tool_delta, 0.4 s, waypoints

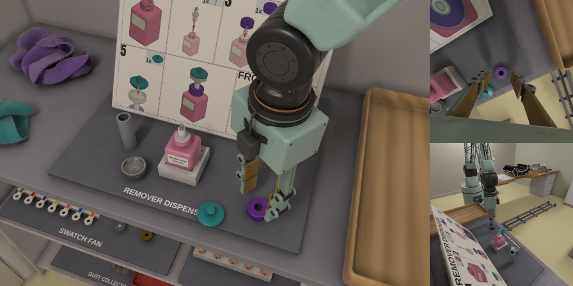R 94 591 369, 0 100 0, 58 0 -82, 61. Camera 668, 1 76 65, 100 -1 0

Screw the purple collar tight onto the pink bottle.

R501500534500500500500
